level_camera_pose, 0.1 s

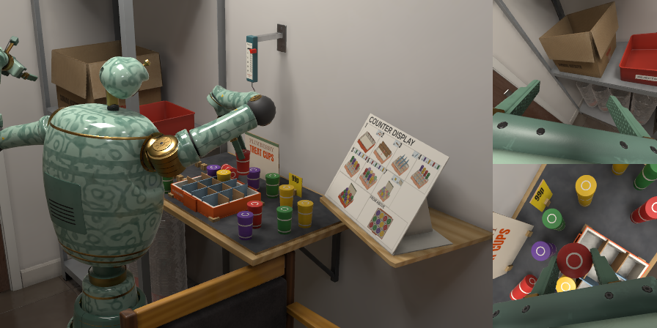R -20 845 2287, 35 93 -5, -13 0 -99, 51. L -847 610 2588, 19 41 89, 75 53 -40, 110. Base. Camera 1033, 0 36 93, 100 1 0
R495711822535593495487500401051 L288653897519541589575553460110 B500500500

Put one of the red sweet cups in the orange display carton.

R488716823534594495486500401046
